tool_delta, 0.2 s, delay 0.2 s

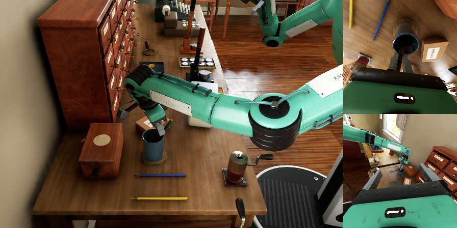R 241 268 996, -54 23 -81, -82 -37 44, 110. L -25 596 693, 25 96 12, -42 0 91, 15. Camera 723, 1 61 79, 100 -2 0

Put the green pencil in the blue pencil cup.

R500500500 L501499478500501500540
